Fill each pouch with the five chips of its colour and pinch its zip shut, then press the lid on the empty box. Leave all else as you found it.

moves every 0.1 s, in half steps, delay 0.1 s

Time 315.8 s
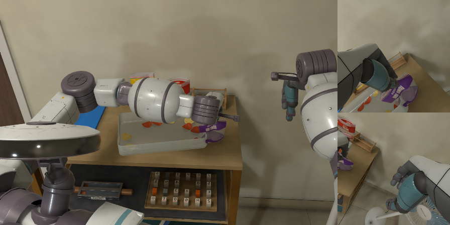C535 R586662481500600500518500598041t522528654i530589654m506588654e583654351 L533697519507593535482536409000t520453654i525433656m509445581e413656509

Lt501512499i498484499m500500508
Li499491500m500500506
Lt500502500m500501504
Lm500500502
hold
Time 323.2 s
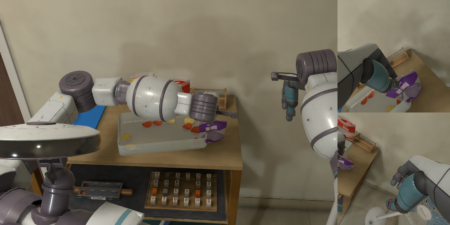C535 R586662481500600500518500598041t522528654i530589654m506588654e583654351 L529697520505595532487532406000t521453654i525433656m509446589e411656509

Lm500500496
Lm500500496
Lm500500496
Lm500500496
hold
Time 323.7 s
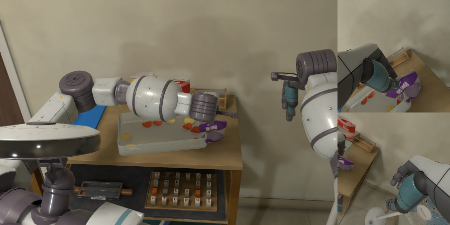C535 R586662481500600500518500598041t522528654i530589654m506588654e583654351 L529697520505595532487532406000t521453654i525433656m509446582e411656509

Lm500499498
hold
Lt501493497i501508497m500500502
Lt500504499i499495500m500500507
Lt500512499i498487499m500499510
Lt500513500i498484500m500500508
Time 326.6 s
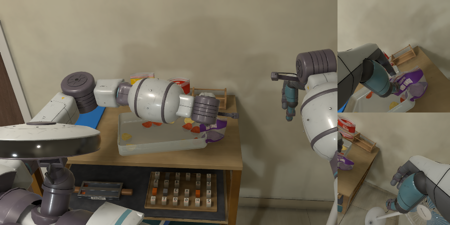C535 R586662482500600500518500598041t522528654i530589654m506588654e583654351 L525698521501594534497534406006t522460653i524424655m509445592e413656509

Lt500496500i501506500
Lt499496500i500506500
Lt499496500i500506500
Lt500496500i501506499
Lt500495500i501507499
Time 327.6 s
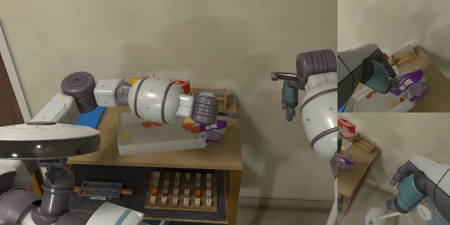C535 R586662481500600500518500598041t522528654i530589654m506588654e583654351 L525698521501594534497534406000t521455654i525433656m509446592e413656509

Lm500500496
Lm500500496
Lt502486496m500500496
Lm500500496
Lm500500496
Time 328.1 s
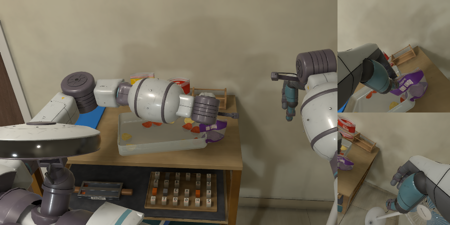C535 R586662481500600500518500598041t522528654i530589654m506588654e583654351 L525698521501594534497534406000t520455654i525434655m509446585e413656509

Lm500500496
Lm500500497
Lm500499498
Lm500499498
Lm500499499
Lm500499499
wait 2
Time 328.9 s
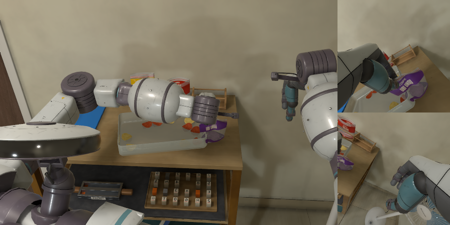C535 R586662481500600500518500598041t522528654i530589654m506588654e583654351 L525698521501594534497534406000t520455654i525434655m509444579e413656509

hold
hold
hold
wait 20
L500494500
L500488500
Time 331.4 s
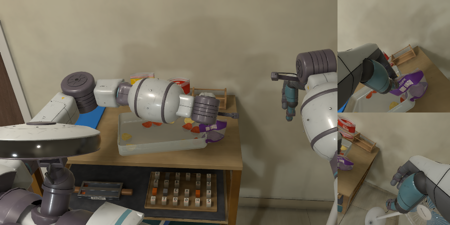C535 R586662481500600500518500598041t522528654i530589654m506588654e583654351 L525698521501594534497534406000t520455654i525434655m509444578e413656509

L500486500e501478496
L500486500e499472496
Re500500500 L502484500e499468494
L502486500e501472494
Li502512496e501480496
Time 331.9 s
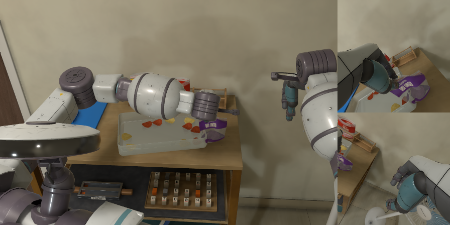C535 R586662481500600500518500598041t522528654i530589654m506588654e583654351 L526694521501594534497534406000t520455654i525435655m509444578e413651508

hold
Lt502485496i502512496
Li502512496
Li502512496
Lt503484496i502512496
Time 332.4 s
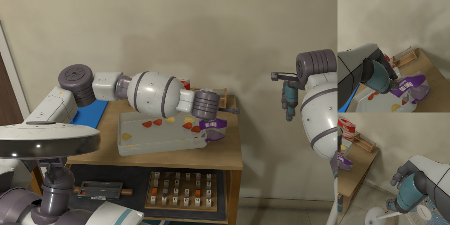C535 R586662482500600500518500598041t522528654i530589654m506588654e583654351 L526694521501594534497534406000t519456654i525436655m509444578e413649508

hold
hold
Lt503483495i502512496
hold
hold
hold
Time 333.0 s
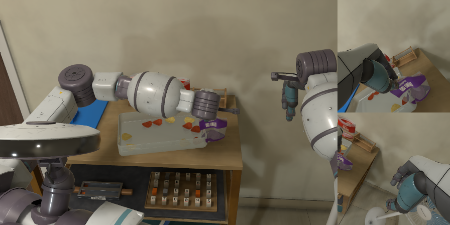C535 R586662482500600500518500598041t522528654i530589654m506588654e583654351 L526694521501594534497534406000t519456655i525436655m509444578e413649508

hold
hold
hold
hold
hold
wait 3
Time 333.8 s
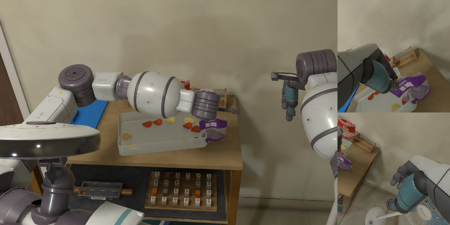C535 R586662482500600500518500598041t522528654i530589654m506588654e583654351 L526694521501594534497534406000t519456655i525436655m509444578e413649508

hold
hold
hold
hold
hold
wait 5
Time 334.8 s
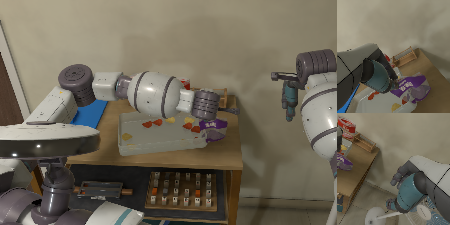C535 R586662482500600500518500598041t522528654i530589654m506588654e583654351 L526694521501594534497534406000t519457655i525436655m509444578e413649508

hold
hold
hold
hold
hold
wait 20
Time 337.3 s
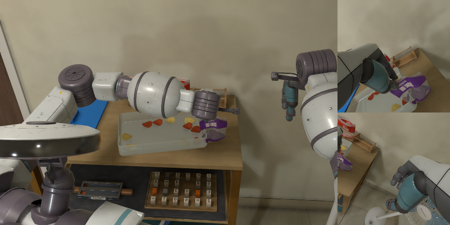C535 R586662482500600500518500598041t522528654i530589654m506588654e583654351 L526694521501594534497534406000t518456655i525436655m509444578e413649508

hold
hold
hold
hold
hold
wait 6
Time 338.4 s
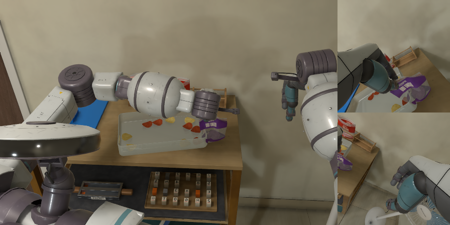C535 R586662482500600500518500598041t522528654i530589654m506588654e583654351 L526694521501594534497534406000t518456655i525436655m509444578e413649508

hold
hold
hold
hold
hold
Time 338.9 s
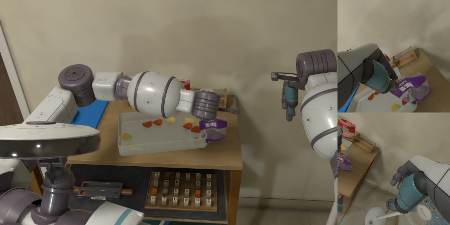C535 R586662482500600500518500598041t522528654i530589654m506588654e583654351 L526694521501594534497534406000t518456655i525436655m509444578e413649508

hold
hold
hold
hold
hold
hold
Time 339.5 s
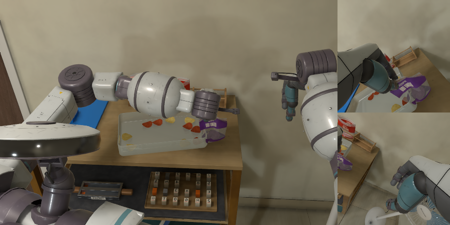C535 R586662482500600500518500598041t522528654i530589654m506588654e583654351 L526694521501594534497534406000t518456655i525436655m509444578e413649508

hold
hold
hold
hold
hold
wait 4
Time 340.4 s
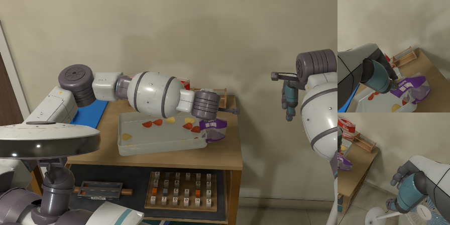C535 R586662482500600500518500598041t522528654i530589654m506588654e583654351 L526694521501594534497534406000t518456654i525436655m509444578e413649508

hold
hold
hold
hold
L498506500
L498514500
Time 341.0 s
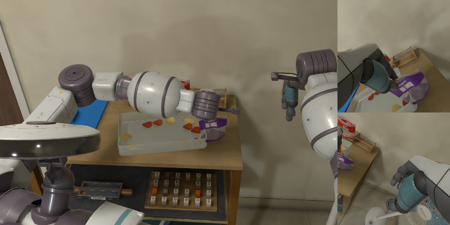C535 R586662482500600500518500598041t522528654i530589654m506588654e583654351 L526694521501594534497534406000t518456654i525436655m509444578e413649508

L498518500
L498516500
L500510500
L500504500
hold
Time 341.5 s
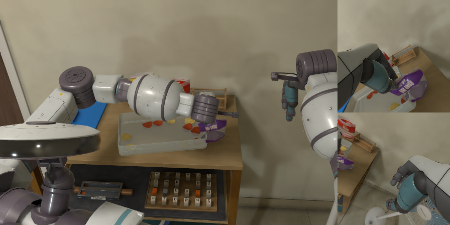C535 R586662482500600500518500598041t522528654i530589654m506588654e583654351 L525697521501594534497534406000t518456654i525436655m509444578e413651508

hold
hold
hold
hold
hold
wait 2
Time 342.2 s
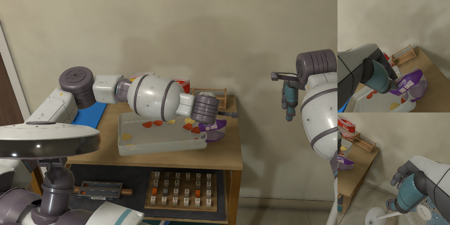C535 R586662481500600500518500598041t522528654i530589654m506588654e583654351 L525697521501594534497534406000t518456654i525436655m509444578e413651508

hold
hold
hold
hold
hold
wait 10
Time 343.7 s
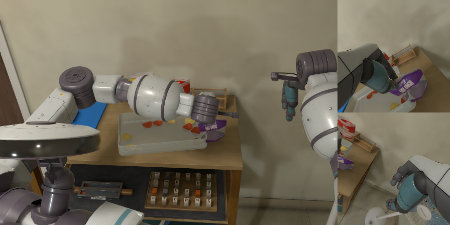C535 R586662481500600500518500598041t522528654i530589654m506588654e583654351 L525697521501594534497534406000t518456654i525436655m509444578e413651508

hold
hold
hold
hold
hold
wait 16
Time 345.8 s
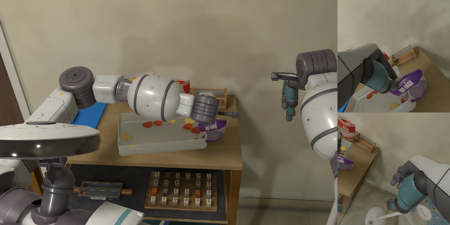C535 R586662481500600500518500598041t522528654i530589654m506588654e583654351 L525697521501594534497534406000t518456654i525436655m509444578e413651508

hold
hold
hold
hold
hold
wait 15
